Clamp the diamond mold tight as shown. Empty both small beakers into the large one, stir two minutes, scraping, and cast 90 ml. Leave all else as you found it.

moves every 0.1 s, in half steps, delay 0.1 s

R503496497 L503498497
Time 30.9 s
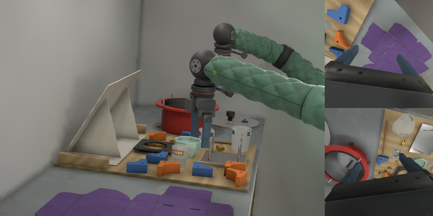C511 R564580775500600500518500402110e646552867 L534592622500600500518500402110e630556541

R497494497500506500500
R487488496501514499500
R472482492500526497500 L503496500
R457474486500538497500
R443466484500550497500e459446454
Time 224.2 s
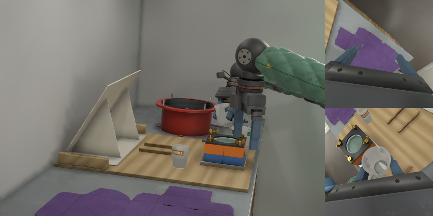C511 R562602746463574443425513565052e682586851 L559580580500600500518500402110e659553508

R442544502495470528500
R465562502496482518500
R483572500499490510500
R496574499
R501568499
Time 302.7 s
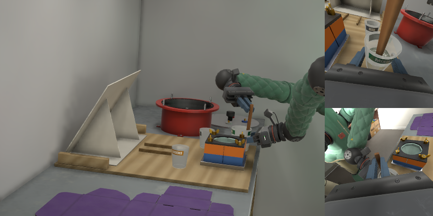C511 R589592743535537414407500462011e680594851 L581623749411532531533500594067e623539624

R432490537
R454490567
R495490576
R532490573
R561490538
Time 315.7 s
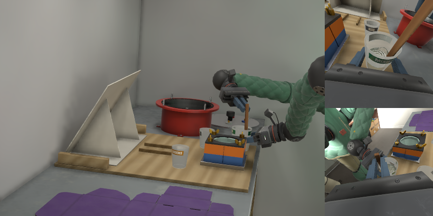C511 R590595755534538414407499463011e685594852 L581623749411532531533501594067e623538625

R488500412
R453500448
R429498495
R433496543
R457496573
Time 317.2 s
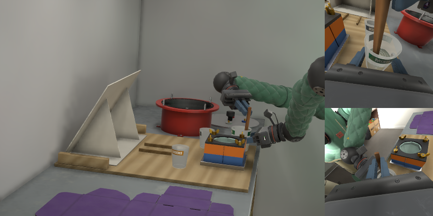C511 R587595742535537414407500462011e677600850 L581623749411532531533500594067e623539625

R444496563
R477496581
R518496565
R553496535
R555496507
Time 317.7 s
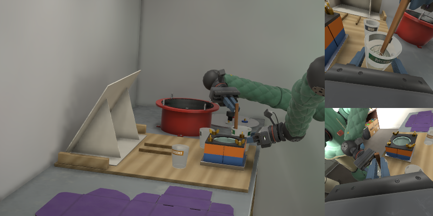C511 R580595757534537414407500463011e675602849 L581623750411532531533500594067e623539625

R531496497
hold
hold
hold
R514496494
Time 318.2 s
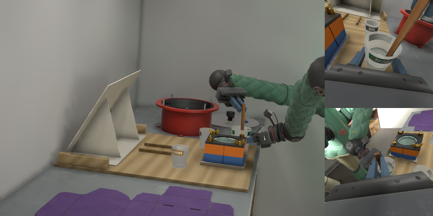C511 R585595757535537414407500463011e681597851 L581623750411532531533500594067e623539625

R537496480
R545496457
R526496428500500500500
R491498421
R453500445
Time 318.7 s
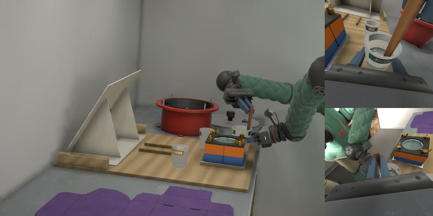C511 R591595747534538414407499463011e684596852 L581623749411532531533501594067e623539625

R431498491
R432496537
R454496570
R494496581
R527496566
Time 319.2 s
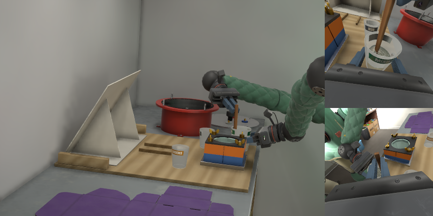C511 R577595753534537413407500463011e671605847 L581623750411532531533500594067e623539625

R560496533
R571496491
R560496453
R533498429
R501500422
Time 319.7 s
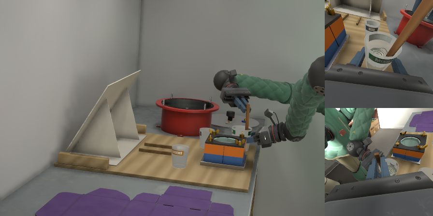C511 R590595753534537414407499463011e684595852 L581623749411532531533501594067e623539624

R473498442
R452498481
R445498519
R458496548
R484496557
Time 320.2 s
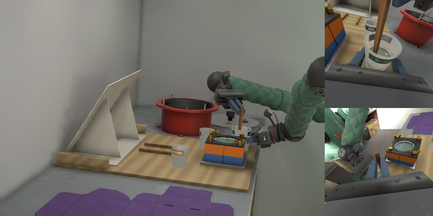C511 R581595748534537414407500463011e673604848 L581623750411532531533500594067e623539625

R512496551
R533496532
R542496505
R539498480
R528498460
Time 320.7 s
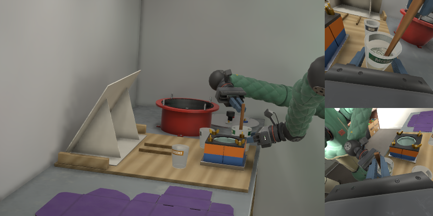C511 R586595755534537414407499463011e680599851 L581623750411532531533501594067e623539625

R511498455
R491498460
R477498478
R470498502
R476496519
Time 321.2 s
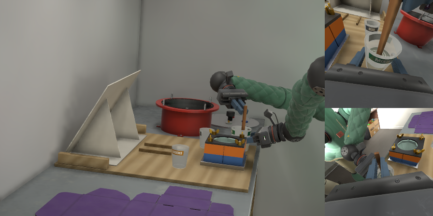C511 R585595748535537414407500463011e677602849 L581623750411532531533500594067e623539625

R489496528
R503496525
R514496517
R520496505
R517498494
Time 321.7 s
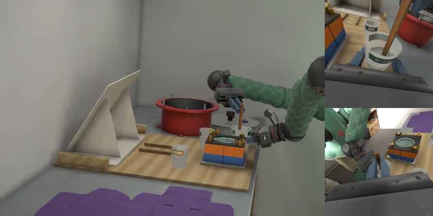C511 R584595753534537414407499463011e678601850 L581623750411532531533500594067e623539625

R513498487
R507498484
R500498486
R496496493
R493496499
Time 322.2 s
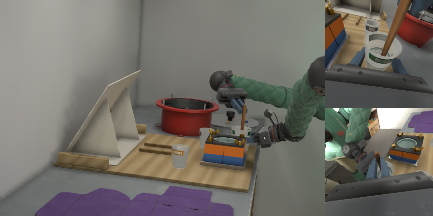C511 R585595751534537414407500463011e678601850 L581623749411532531533501594067e623539625

R494498500
R496498501
R499496507
R502496510
R510496510
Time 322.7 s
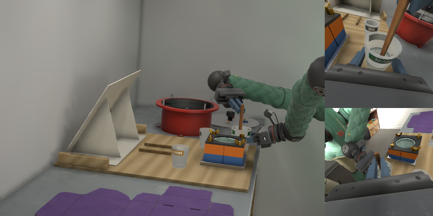C511 R583595752534537414407500463011e677602850 L581623750411532531533500594067e623539625

R517498503
R520498491
R517498480
R510498470
R497498472
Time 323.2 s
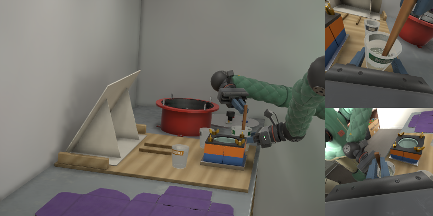C511 R587595751534537414407500463011e680600851 L581623749411532531533501594067e623539625

R483498480
R475498497
R472498517
R482498533
R500496540
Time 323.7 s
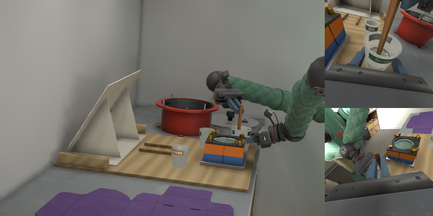C511 R581595751534537414407500463011e674604848 L581623750411532531533500594067e623539625

R520496534
R537496517
R545496491
R539496463
R522498446
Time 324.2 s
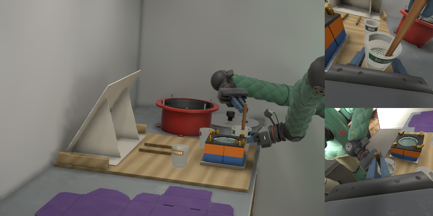C511 R588595754534537414407499463011e682598851 L581623750411532531533501594067e623539625

R498498439
R474498455
R453498485
R446496523
R459496553
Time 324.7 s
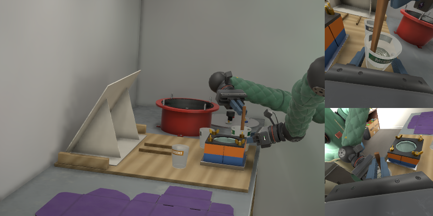C511 R582595746534537414407500463011e674605848 L581623750411532531533500594067e623539625

R486496565
R522496563
R550496541
R567496504
R565498465
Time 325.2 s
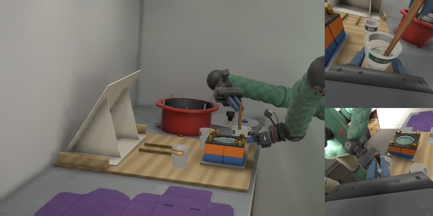C511 R585595759534537413407499463011e680601851 L581623750411532531533501594067e623538625

R543498427
R509500414
R471500424
R442498462
R429498515
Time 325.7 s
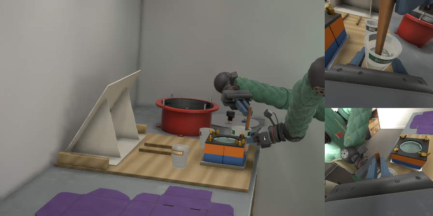C511 R587596743535537414407500463011e678602850 L581623749411532531533500594067e623539625

R438498554
R470496577
R508496572
R544496541
R555496509
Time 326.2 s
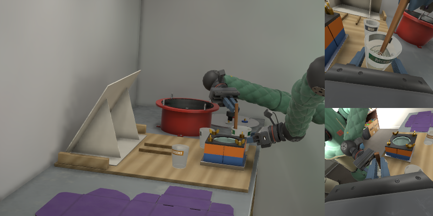C511 R580596757534537413407499463011e674606848 L581623750411532531533500594067e623539625

R537496497
hold
hold
hold
hold
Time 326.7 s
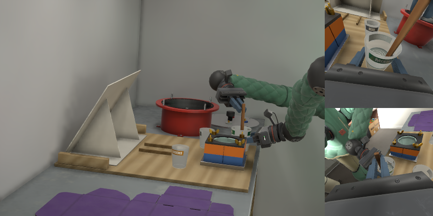C511 R585596757534537414407500463011e681600851 L581623749411532531533500594067e623539625

hold
R531496477
R550496454
R529496428
R482496421
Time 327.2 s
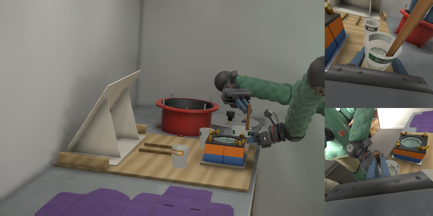C511 R591595752534537414407499463011e685597852 L581623750411532531533500594067e623539625

R436500457
R417500514
R443496561
R489496582
R540496570
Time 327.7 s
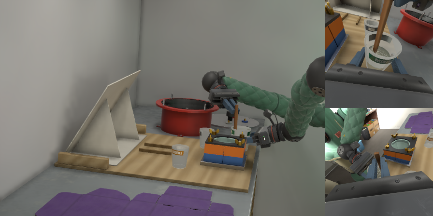C511 R577596752534536413407500463011e670610846 L581623750411532531533500594067e623539625

R574496536
R578496478
R556496434
R509498414e453544482
R464498423e416580465
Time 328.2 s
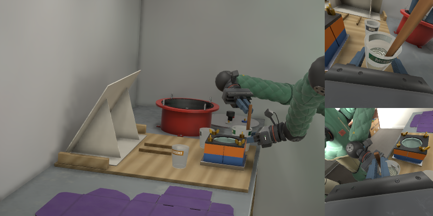C511 R591595750534538414407499463011e684597852 L581623749411532531533500594067e623539624

R429498470e405578457
R424496526
R455496571
R502496583
R550496563
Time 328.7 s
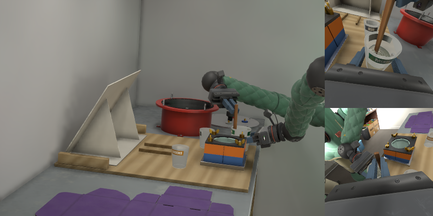C511 R577596753534537414407500463011e670609846 L581623750411532531533500594067e623539625

R578494520
R573494465501498501500
R546496427
R496500415
R453500434
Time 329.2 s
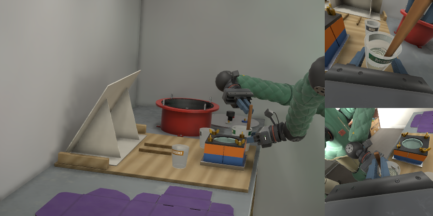C511 R591595749534538414407499462011e683597852 L581623749411532531533500594067e623539624

R426498487
R428496539e446538472
R464496577
R514496583
R560494553
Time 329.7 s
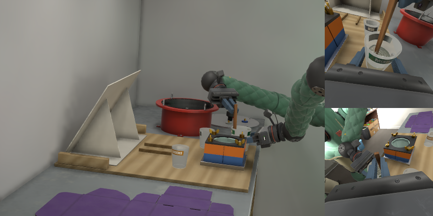C511 R578596754535537414407499462011e670609846 L581623750411532531533500594067e623539625

R584494506
R570496454
R536498420
R484500420
R443498444
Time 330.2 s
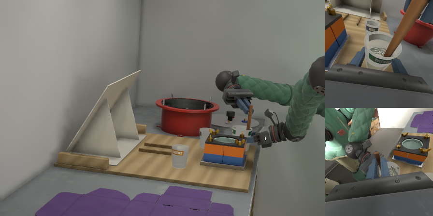C511 R591595748535538414407499462011e683598852 L581623749411532531533500594067e623539624

R425498499
R435496549
R477496581e507492504
R525494580e548460525
R567494546e577436536
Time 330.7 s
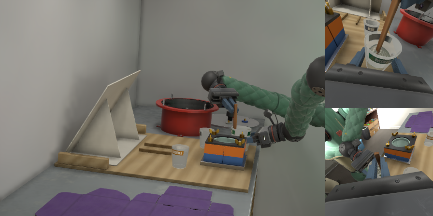C511 R578596755535537414407499463011e671609846 L581623750411532531533500594067e623539625

R585494494
R563496441
R523498414
R472500422
R435498458
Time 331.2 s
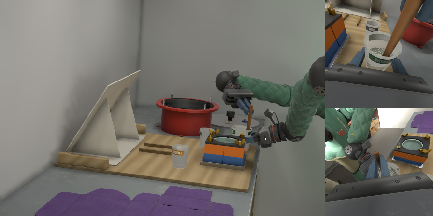C511 R590596747535538414407499462011e682599851 L581623749411532531533500594067e623539624

R427496512
R444496557
R489494582
R537496573
R572494532
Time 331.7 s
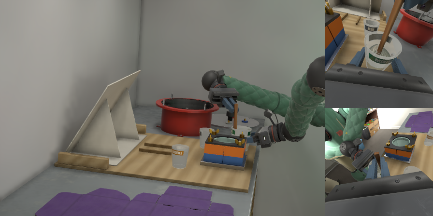C511 R579596756534537414407499463011e672609847 L581623750411532531533500594067e623539625

R582496479
R553498432
R513498412e463540486
R461498431e416578465
R428498471
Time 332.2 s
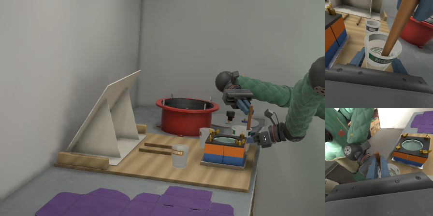C511 R590596746535538414407499462011e681600851 L581623749411532531533500594067e623539624

R427498523
R455494565
R506494579
R549494567
R577496522
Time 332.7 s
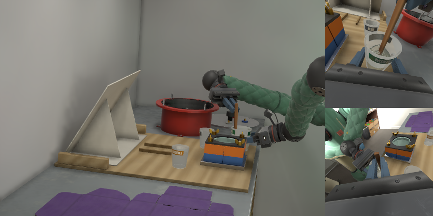C511 R580596757534537414407499463011e673608847 L581623750411532531533500594067e623539625

R577496470
R543498425
R501498408
R453500434
R422498482e410576457
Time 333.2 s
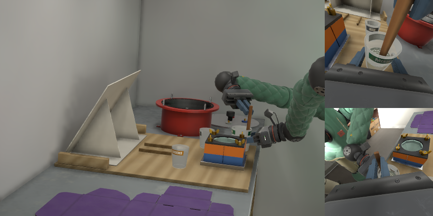C511 R589596745535538414407499462011e680601851 L581623749411532531533500594067e623539624

R431496539
R464494574
R518494576
R559496555
R578496506
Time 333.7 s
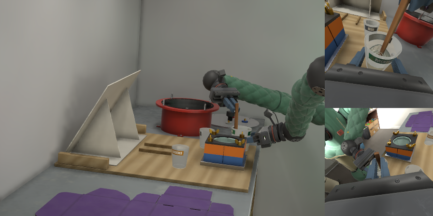C511 R580596758534537414407499463011e674607848 L581623750411532531533500594067e623539625

R573496457
R533498420
R488498412
R443498447
R421498498e419570460
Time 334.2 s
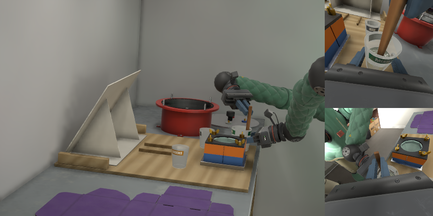C511 R588596744535538414408499462011e679603850 L581623749411532531533500594067e623539624

R437494550
R477494575
R526494562
R560496533
R551496508
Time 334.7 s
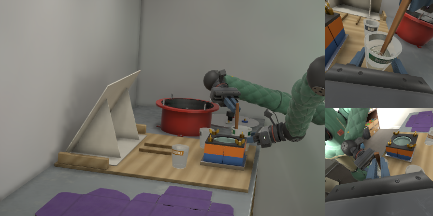C511 R581596757534537414407499463011e674607848 L581623750411532531533500594067e623538625

hold
hold
hold
hold
hold
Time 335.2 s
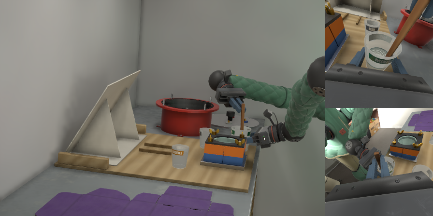C511 R585596757535537414407499462011e680601851 L581623750411532531533500594067e623539625

R506494500
hold
hold
hold
hold
